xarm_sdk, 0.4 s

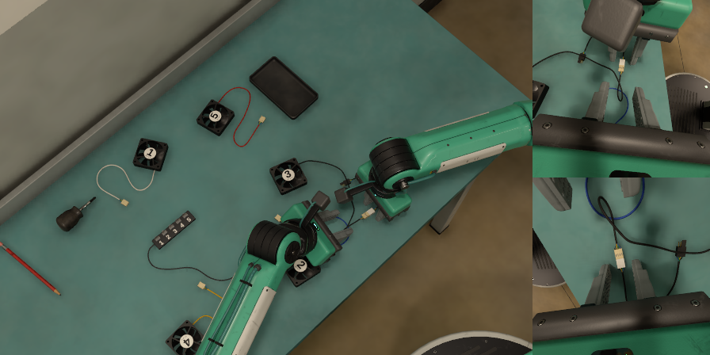R 527 85 17, -2 8 -100, 99 13 0, 30. L 514 176 71, 10 -70 -71, -99 -13 -1, 33. Base. Camera 143 454 1489, 34 -13 -93, -44 -90 -4
right.set_servo_cartesian([526.6, 85.1, 17.0, -179.7, -4.9, 97.4])
right.set_gripper_position(229)
left.set_servo_cartesian([514.1, 175.7, 70.9, -179.0, -45.1, -83.2])
left.set_gripper_position(256)
base.move(0.0, 0.0, 0.0)

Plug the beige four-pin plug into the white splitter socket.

right.set_servo_cartesian([526.3, 84.7, 82.3, -180.1, -5.0, 97.3])
right.set_gripper_position(384)
left.set_servo_cartesian([511.0, 189.1, 99.3, -179.1, -45.1, -83.1])
left.set_gripper_position(310)
base.move(0.1, 0.0, 0.0)
